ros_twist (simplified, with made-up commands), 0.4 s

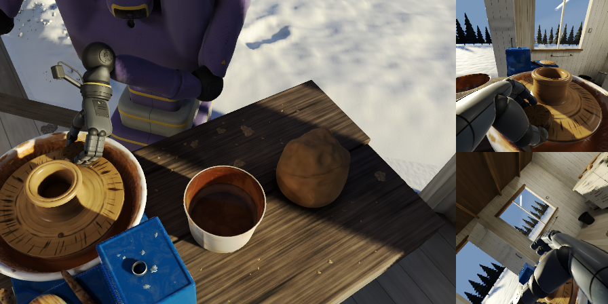R 529 -184 330, 5 99 14, 100 -5 0, 83, tips 17 -11 104, 26 92 107, 7 92 107. L 565 24 145, 55 -36 -75, -61 -79 -7, 42, tips 17 -11 106, 26 -68 107, 7 -68 107. Camera 1007 399 855, -60 -7 -80, -23 97 8

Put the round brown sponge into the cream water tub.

right_twist: {linear: {x: 0.000, y: 0.000, z: 0.000}, angular: {x: 0.00, y: 0.00, z: 0.00}}
right_gripper: {position: 0.083}
right_thumb: {thumb_x: 0.000, thumb_y: 0.000, thumb_z: 0.000}
right_index: {index_x: 0.000, index_y: 0.000, index_z: 0.000}
right_middle: {middle_x: 0.000, middle_y: 0.000, middle_z: 0.000}
left_twist: {linear: {x: -0.005, y: 0.042, z: 0.000}, angular: {x: 0.00, y: 0.00, z: 0.00}}
left_gripper: {position: 0.038}
left_thumb: {thumb_x: 0.000, thumb_y: 0.000, thumb_z: 0.000}
left_index: {index_x: 0.000, index_y: 0.000, index_z: 0.000}
left_middle: {middle_x: 0.000, middle_y: 0.000, middle_z: 0.000}
